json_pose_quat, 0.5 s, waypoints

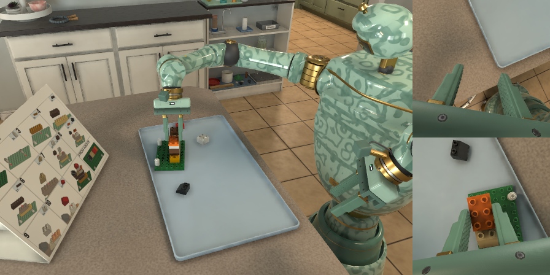R 592 -303 106, 18 38 -90, 90 -43 0, 31. L 427 195 187, 40 -41 -82, -71 -71 0, 50. Base. Camera 923 513 707, -40 -72 -57, -88 48 0
{"right": {"position": [0.592, -0.303, 0.106], "rotation": [0.117, -0.826, -0.519, -0.185], "gripper": 0.031}, "left": {"position": [0.427, 0.195, 0.187], "rotation": [0.116, 0.881, -0.366, 0.275], "gripper": 0.050}, "base": [0.000, 0.000, 0.000]}

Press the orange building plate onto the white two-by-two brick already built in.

{"right": {"position": [0.593, -0.302, 0.094], "rotation": [0.111, -0.828, -0.520, -0.179], "gripper": 0.021}}
